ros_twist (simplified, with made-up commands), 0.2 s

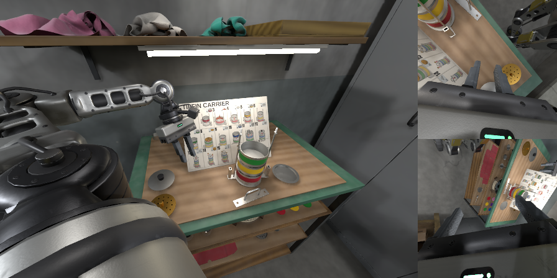R 223 -260 1268, 11 52 -85, -13 85 50, 110. L 273 369 1040, 6 -40 -91, -99 -13 0, 30. Base. Head 49 35. Camera 98 66 1352, 54 61 -58, 75 -66 0

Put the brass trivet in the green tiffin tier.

right_twist: {linear: {x: 0.000, y: 0.000, z: 0.000}, angular: {x: 0.00, y: 0.00, z: 0.00}}
right_gripper: {position: 0.110}
left_twist: {linear: {x: -0.195, y: 0.009, z: -0.122}, angular: {x: -0.32, y: -0.01, z: -0.57}}
left_gripper: {position: 0.030}
cmd_vel: {linear: {x: 0.000, y: 0.000}, angular: {z: 0.00}}
head: {pan: 0.00, tilt: 0.00}
